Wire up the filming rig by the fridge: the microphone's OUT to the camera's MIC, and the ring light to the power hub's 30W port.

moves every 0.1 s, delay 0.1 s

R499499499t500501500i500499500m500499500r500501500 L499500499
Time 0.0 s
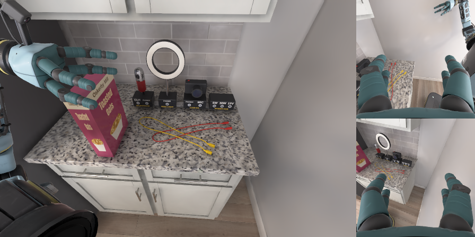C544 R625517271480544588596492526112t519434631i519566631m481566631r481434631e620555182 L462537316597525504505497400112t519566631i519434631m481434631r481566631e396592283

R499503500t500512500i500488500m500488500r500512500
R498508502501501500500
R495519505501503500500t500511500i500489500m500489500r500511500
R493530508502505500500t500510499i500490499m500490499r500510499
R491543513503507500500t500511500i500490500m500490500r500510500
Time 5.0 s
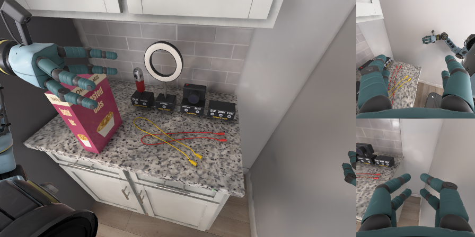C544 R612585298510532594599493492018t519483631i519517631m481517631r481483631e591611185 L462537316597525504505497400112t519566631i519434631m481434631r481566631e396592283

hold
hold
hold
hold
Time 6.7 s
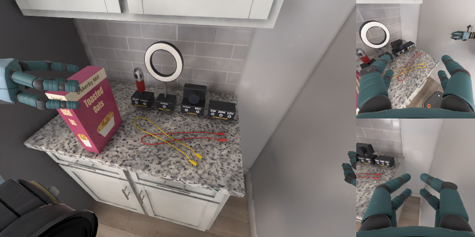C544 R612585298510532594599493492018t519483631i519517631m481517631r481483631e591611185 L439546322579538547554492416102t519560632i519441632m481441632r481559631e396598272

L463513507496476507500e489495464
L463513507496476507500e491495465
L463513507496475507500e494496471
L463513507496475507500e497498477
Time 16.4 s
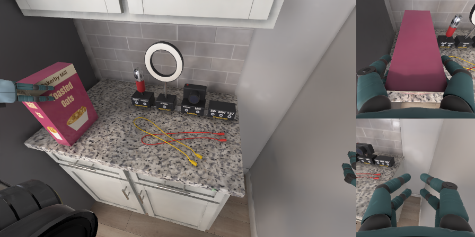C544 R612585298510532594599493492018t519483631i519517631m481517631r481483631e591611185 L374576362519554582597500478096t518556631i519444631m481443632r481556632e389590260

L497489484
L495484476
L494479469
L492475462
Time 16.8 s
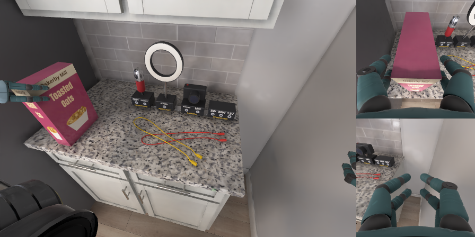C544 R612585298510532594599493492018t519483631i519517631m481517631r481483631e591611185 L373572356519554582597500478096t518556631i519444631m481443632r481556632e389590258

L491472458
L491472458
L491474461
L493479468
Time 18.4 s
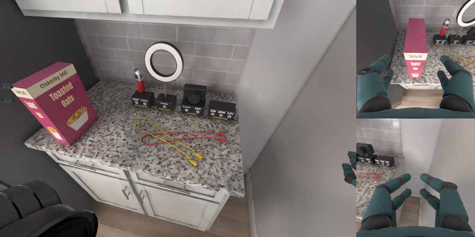C544 R612585298510532594599493492018t519483631i519517631m481517631r481483631e591611185 L369560338519554582597500478096t518556631i519444631m481443632r481556632e388589255

hold
L503500498501502500500t500488500i500513500m500511499r500489499
L506502497502505500500
L512504495503509499500t500489500i500512500m500510500r500489500
L518506494505513498500t500489500i500512500m500511500r500488500
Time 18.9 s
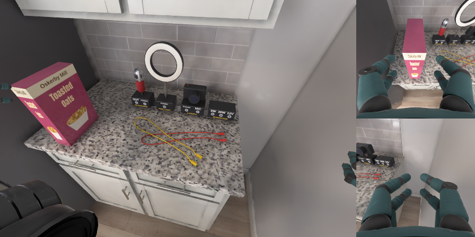C544 R612585298510532594599493492018t519483631i519517631m481517631r481483631e591611185 L370560338521554582597500475076t518546631i519454631m481452631r481548631e389589255

L526509492506518497500t500488500i500512500m500512500r500488500
L531511490508521497500t500488500i500512500m500511500r500488500
L536512489509523497500t500488500i500512500m500512500r500488500
L539513488509524497500t500489500i500512500m500512500r500488500
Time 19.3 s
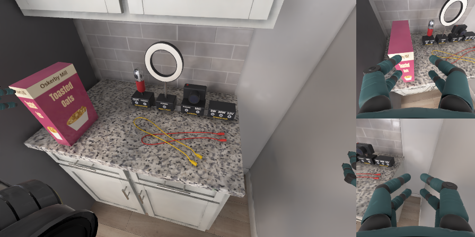C544 R612585298510532594599493492018t519483631i519517631m481517631r481483631e591611185 L377563336536548580591500459050t518533631i519466631m481464631r481535631e391593254

L543515487509525497500t500495500i500505500m500512500r500490500
L547516486510525497500t500496500i500505500m500505500r500495500e515520492
L551518485510525497500i500501500e516519486
L554519484510525497500t500493498i500509498m500507498r500493498e518520485
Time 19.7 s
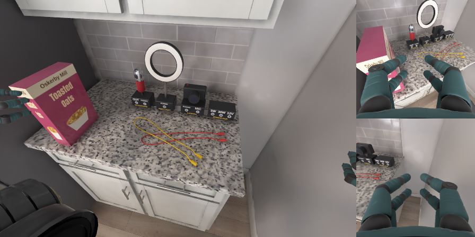C544 R612585298510532594599493492018t519483631i519517631m481517631r481483631e591611185 L391567332557539573578503437034t518525631i519475631m481475631r481525631e396599254

L557520483510525498500t500499500i500501500m500502500r500498500
L560520483510525498500i500501500
L564521486510525499500
L567522489510524499500
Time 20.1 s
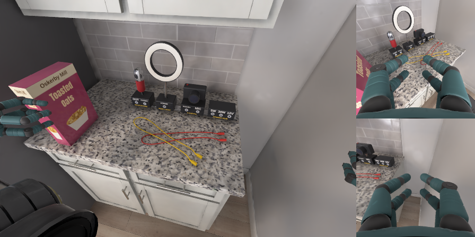C544 R612585298510532594599493492018t519483631i519517631m481517631r481483631e592611186 L408573327574530560560509421028t518522631i519478631m481477631r481523631e402606250

L569523495509523499500
L569524500509522500500
L570524505508521500500
L570524509507520501500
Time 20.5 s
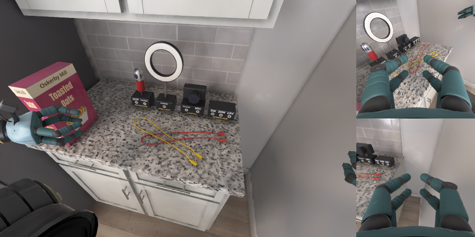C544 R612585298510532594599493492018t519483631i519517631m481517631r481483631e591611185 L431581326588525541538518409029t518523631i519477631m481477631r481523631e412614250

L571524511506518501500
L571524511505517501500
L571524511504515502500
L570524511504513502500
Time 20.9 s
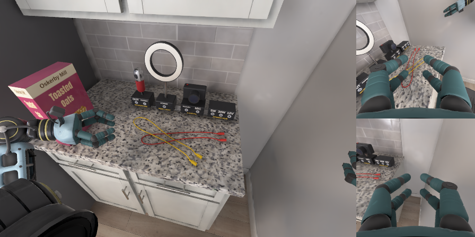C544 R612585298510532594599493492018t519483631i519517631m481517631r481483631e591611185 L450587329593523528522523405029t518523631i519477631m481477631r481523631e416616252

L570524511502512503500
L570524511501510503500
L570524511500509504500
L570524512499508504500
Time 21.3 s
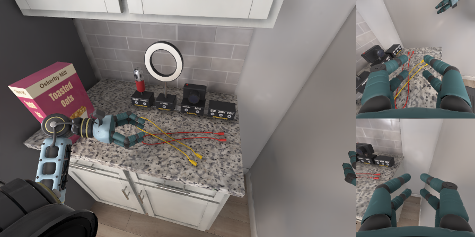C544 R612585298510532594599493492018t519483631i519517631m481517631r481483631e591611185 L471594332595525516509526404029t518523631i519477631m481477631r481523631e420619257

L569524515498506504500
L568524518498505504500
L566524523497503504500
L564523528496502504500
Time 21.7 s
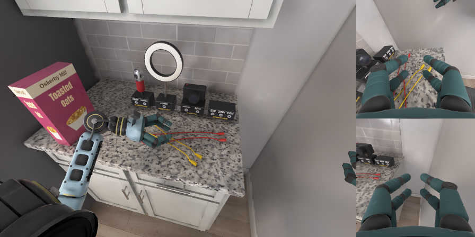C544 R612585298510532594599493492018t519483631i519517631m481517631r481483631e591611185 L492602337595529508501524403029t518523631i519477631m481477631r481523631e423620265

L562523533495501504500e531498543
L561522536494500504500e535496544
L561522538493499504500e540493543
L561522539492498505500e542490542
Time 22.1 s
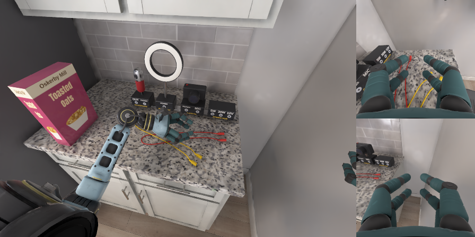C544 R612585298510532594599493492018t519483631i519517631m481517631r481483631e591611185 L511609347595532504498519402029t518523631i519477631m481477631r481523631e431620277

L560522539491497505500e544487541
L559522538491496505500e546484539
L555520536491496505500e544482534
L549518531492496504500
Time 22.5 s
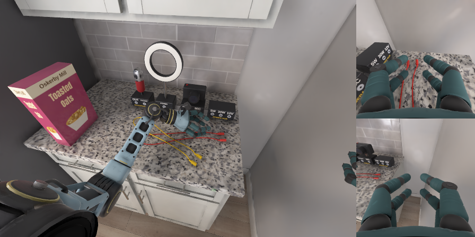C544 R612585298510532594599493492018t519483631i519517631m481517631r481483631e591611185 L529615359593537503499509400029t518523631i519477631m481477631r481523631e444617290

L539514525493496504500
L528510517495496503500
L516506511497497502500
hold
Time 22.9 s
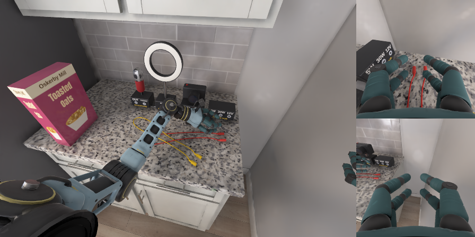C544 R612585297510532594599493492018t519483631i519517631m481517631r481483631e591611185 L542620367592540503502502400029t518523631i519477631m481477631r481523631e456610298

hold
hold
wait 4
L497500500
hold
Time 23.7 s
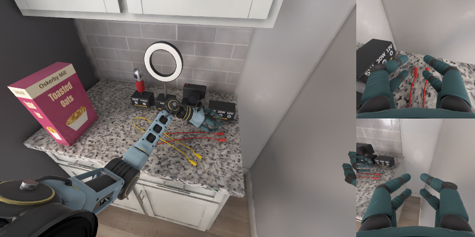C544 R612585298510532594599493492018t519483631i519517631m481517631r481483631e591611185 L543620368591540503503501400029t518523631i519477631m481477631r481523631e457610299

hold
hold
hold
L500502499t500494500i500505500m500506500r500495500
L502505499
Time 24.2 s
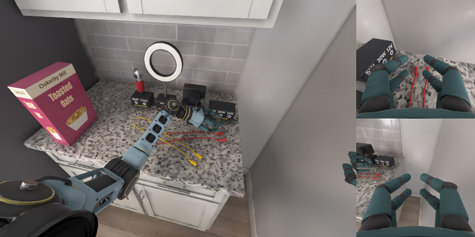C544 R612585298510532594599493492018t519483631i519517631m481517631r481483631e591611185 L542620368591540503503501400029t518523631i519477631m481477631r481523631e456610299

L506511499t500494500m500506500r500495500
L509516499t500499500m500502500r500498500
L511521499499501500500t500496498i500505498m500506498r500494498
L511524499t500499500i500502500m500502500r500497500
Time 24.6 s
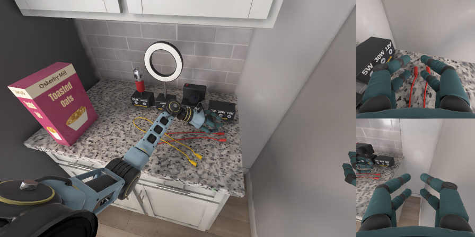C544 R612585298510532594599493492018t519483631i519517631m481517631r481483631e591611185 L544623368591540503503501400018t518517631i519482631m481482631r481518631e457610299

L509523499t500496499i500504499m500505498r500495498
L507521499r500497499
L504517499t500501501i500500501m500499501r500501501
L501513499t500502501m500498501
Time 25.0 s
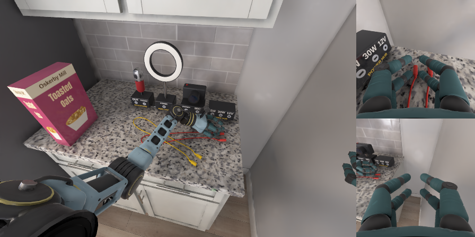C544 R612585298510532594599493492018t519483631i519517631m481517631r481483631e591611185 L547631368592540502502500400011t518513630i519486630m481487630r481513630e460609299

L500510499r500502501
L499506499
hold
hold
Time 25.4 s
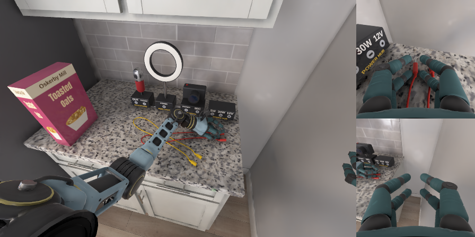C544 R612585298510532594599493492018t519483631i519517631m481517631r481483631e591611185 L548634368592540502502500400014t518515631i519485631m481485631r481515631e461609299

hold
Lt500495500i500505500m500504500r500496500
hold
Lt500494500i500505500m500504500
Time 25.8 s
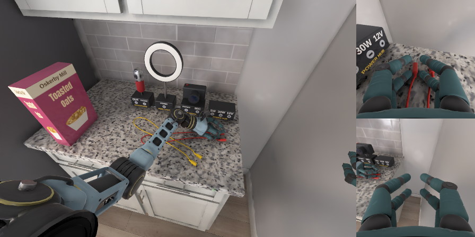C544 R612585298510532594599493492018t519483631i519517631m481517631r481483631e591611185 L548634368592540502503500400010t518513631i519486631m481485631r481515631e461609299

Lt500494500i500505500m500505500r500495500
Lt500494500i500505500m500505500r500494500
Lt500494500i500505500m500506500
Lt500494500i500505500m500506500r500493499
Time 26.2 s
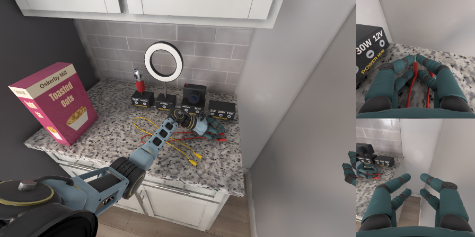C544 R612585298510532594599493492018t519483631i519517631m481517631r481483631e591611185 L548634368592540502502500400000t518506632i519492631m481489631r481513632e461609300

L500503501t500494500i500506500m500501500r500492499
Lt500495499i500507499r500497499
Lt500496498i500506498m500504499r500494498
Lt500494496i500509495m500508497r500491496
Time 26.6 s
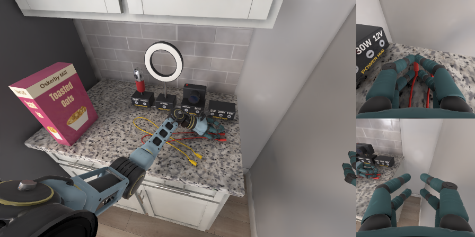C544 R612585298510532594599493492018t519483631i519517631m481517631r481483631e591611186 L548634368592540502502500400000t518504633i519492633m481491632r481513633e461609300

L500501501
L499499500t500493497i500509496m500507497
L499492500t500494498
L498485500r500491497e499501498
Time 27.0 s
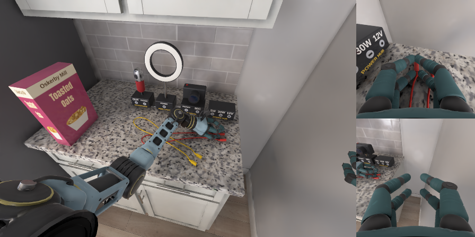C544 R612585298510532594599493492018t519483631i519517631m481517631r481483631e591611185 L548634368591540502502500400000t518504632i519492632m481493631r481512632e461609300

L493477501501498500500t500494497e496503497
L485473502501495500500
L472475506500491500500
L459481510500486500500
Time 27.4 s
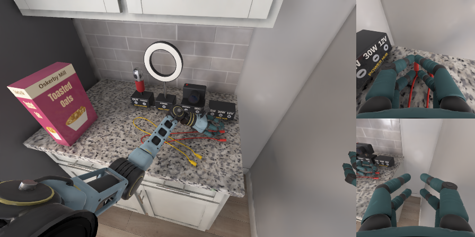C544 R611585297510532594599493492018t519483631i519517631m481517631r481483631e591611185 L545627368591541505505500400000t518503632i519492633m481493631r481512632e458611298

L446488515500482499500
L436494518500479499500e466516477
L430498519500477499500e466516474
L428500520500476500500e468514474
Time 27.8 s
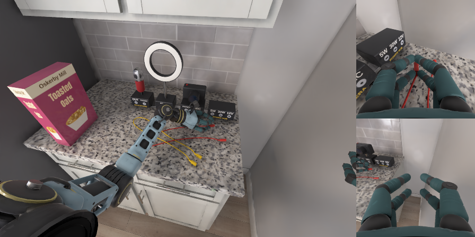C544 R612585298510532594599493492018t519483631i519517631m481517631r481483631e591611185 L533624372589541519521500402000t518503632i519492633m481493631r481512632e450614294

L427502520500475500500e470512474
L427502520500475500500e473509475
L427502521500475500500e476507476
L427502521500475500500e479506478
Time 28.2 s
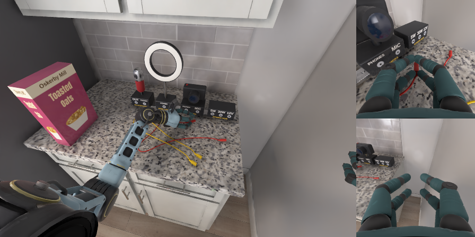C544 R612585298510532594599493492018t519483631i519517631m481517631r481483631e591611185 L508624380581541543547500412000t518503632i519492633m481493631r481512632e439619284

L427502521500475500500e483505480
L427502521500474500500e486504482
L427502521500474500500e489503485
L427502521500474500500e492502488
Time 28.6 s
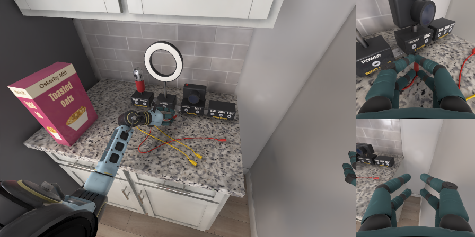C544 R612585298510532594599493492018t519483631i519517631m481517631r481483631e591611185 L489625386569540560566499425000t518503632i519492633m481493631r481512632e435620280

L427502521500474500500e494502491
L427502521500474501500e497501494
L427503521500474501500e499500497
L428503521500475501500e501500501
